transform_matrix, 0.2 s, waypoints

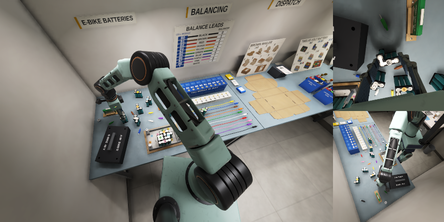R 384 500 75, 1 0 -100, 84 54 1, 61. Base. Camera -9 142 753, 56 6 -83, 10 -99 0
matrix: -0.537 0.844 0.008 0.384 0.844 0.537 0.002 0.500 -0.003 0.007 -1.000 0.075; gripper: 0.061
base: 0.000 0.000 0.000

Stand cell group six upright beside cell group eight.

matrix: -0.537 0.844 0.007 0.384 0.844 0.537 0.001 0.500 -0.003 0.006 -1.000 0.074; gripper: 0.049
